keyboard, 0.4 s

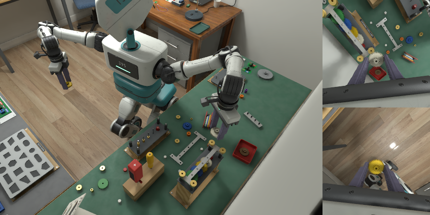R -502 883 924, 0 100 0, 3 0 100, 49. L 240 772 539, 1 100 0, -32 0 95, 50. Base. Camera 1029, 1 76 65, 100 -2 0

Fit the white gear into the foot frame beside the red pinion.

R> s1 x10 L> d1 w1 x10 B -2 0 4.5
